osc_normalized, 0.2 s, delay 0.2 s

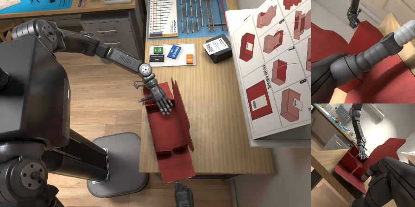R 417 -282 883, 1 43 -90, 2 90 43, 29, tips 12 11 104, 13 68 106, 5 37 62, -8 34 55, -18 33 50. L 421 130 796, 28 -35 -89, -17 90 -41, 81, tips 102 -1 26, 21 -122 80, 4 -126 89, -15 -122 82, -34 -104 70. Base. Camera 409 -300 1723, -2 44 -90, 98 -16 -10

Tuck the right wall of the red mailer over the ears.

[0.000, 0.000, 0.000, 0.000, 0.000, 0.000, 0.29, 0.000, 0.000, 0.000, 0.000, 0.000, 0.000, 0.000, 0.000, 0.000, 0.000, 0.000, 0.000, 0.000, 0.000, 0.000, 0.000, 0.000, 0.000, 0.000, 0.000, 0.000, -1.00, 0.000, 0.000, 0.000, 0.000, 0.000, 0.000, 0.000, 0.000, 0.000, 0.000, 0.000, 0.000, 0.000, 0.000, 0.000, 0.000, 0.000, 0.000]
